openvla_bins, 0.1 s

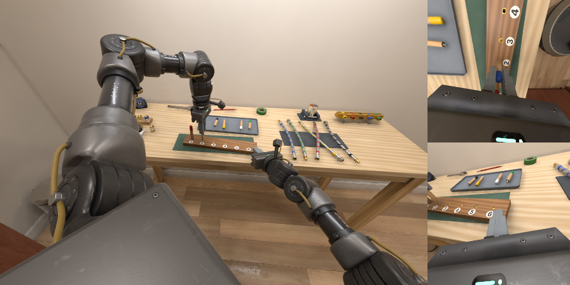R 187 34 734, -20 -35 92, 98 -13 16, 0. L -52 -57 765, 0 76 65, -32 61 -72, 13. Camera 534, 0 -76 -65

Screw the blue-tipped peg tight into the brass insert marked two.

128 128 128 128 128 128 0 129 128 129 128 160 154 20
